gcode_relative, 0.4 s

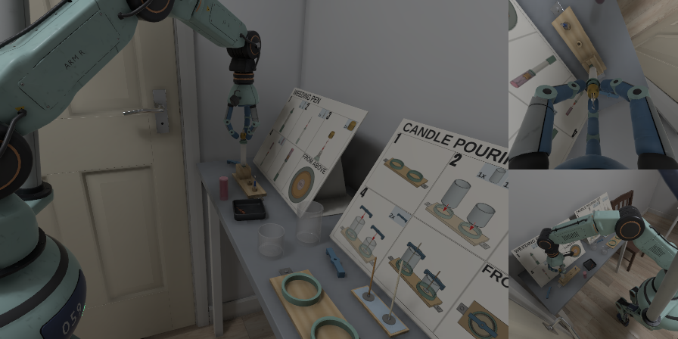R 375 473 971, 0 0 -100, -67 74 1, 26, tips 0 -21 146, 18 10 146, -18 11 146. Base. Camera 336 -452 1230, 7 92 -38, 100 -7 1

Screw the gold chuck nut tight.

G91 G1 X0.0 Y0.0 Z0.0 A0.5 B-0.2 C32.5 S17.8
M100 (thumb) 0.0 3.5 0.0
M100 (index) -2.9 -2.1 0.1
M100 (middle) 3.8 -1.9 0.0
